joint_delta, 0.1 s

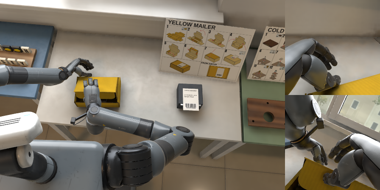R joints 23 41 -67 122 144 64 -84, 461 17 149, 54 28 -79, 83 -1 56, 37, tips 17 21 123, 26 74 125, 6 74 125, -15 74 121. L joints 70 39 -111 82 143 18 11, 600 33 68, 0 -70 -71, -100 0 0, 23, tips 17 -27 123, 25 -67 124, 6 -67 124, -14 -68 121. Torso joints 712. Base. Camera -20 -242 1298, 37 0 -93, 2 -100 1

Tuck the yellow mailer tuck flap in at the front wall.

R493491492479475492516498t500502500i501500500m500500500r500500500 L497499501500498500500507t498507501i500500500m500500500r500500500 B500500500
